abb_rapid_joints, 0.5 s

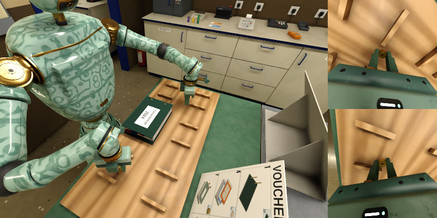R joints 53 45 -42 111 119 -141 -19, 459 -265 44, 0 0 -100, 86 52 0, 21. L joints 73 31 -61 82 110 -126 108, 561 204 45, 0 0 -100, 36 -93 0, 21. Torso joints 300. Base. Camera 702 -408 609, -29 63 -72, 90 43 2
T_ROB_R: MoveAbsJ [52.9,45.5,-42.5,110.8,118.7,-141.1,-18.7], vmax, fine, tool0;
T_ROB_R: g_MoveTo 20.8;
T_ROB_L: MoveAbsJ [72.8,30.6,-60.5,81.9,110.0,-126.2,108.5], vmax, fine, tool0;
T_ROB_L: g_MoveTo 20.6;
Set_torso [300.5];
Set_base [0.0,0.0,0.0];

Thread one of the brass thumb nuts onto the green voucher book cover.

T_ROB_R: MoveAbsJ [65.8,42.8,-53.0,110.4,126.6,-141.7,-52.2], vmax, fine, tool0;
T_ROB_R: g_MoveTo 14.3;
T_ROB_L: MoveAbsJ [84.5,31.5,-71.0,95.7,124.9,-128.6,144.8], vmax, fine, tool0;
T_ROB_L: g_MoveTo 14.7;
Set_torso [299.7];
Set_base [0.0,-0.1,0.0];
